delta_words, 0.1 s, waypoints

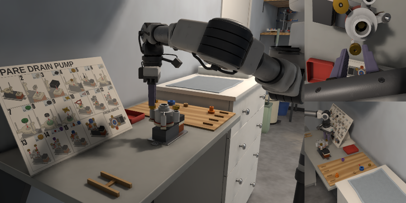R 1 232 888, 0 100 0, -10 0 -99, 28. Base. Camera 363, 0 26 97, 100 -1 0

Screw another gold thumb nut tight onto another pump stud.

R near 1 ccw 57 B500500500
